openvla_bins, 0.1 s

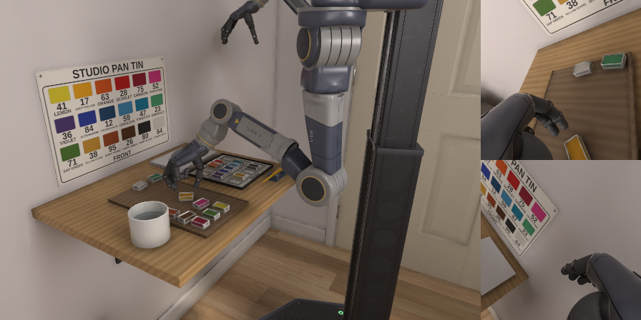R -1 -432 1304, 0 93 37, -98 -7 17, 96, tips 15 -12 123, 21 106 124, 4 106 125, -13 107 122, -28 104 102. L -154 68 1010, -2 93 37, 100 -1 9, 44, tips 15 -17 124, 24 -76 125, 6 -76 125, -10 -40 66, -21 -39 60. Base. Camera 495, 0 -93 -37

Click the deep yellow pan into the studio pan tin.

128 128 128 128 128 128 255 128 128 128 128 128 128 128 128 128 128 128 128 128 128 128 128 133 130 128 128 128 116 128 128 128 128 128 128 128 128 128 128 128 128 128 128 128 128 128 128
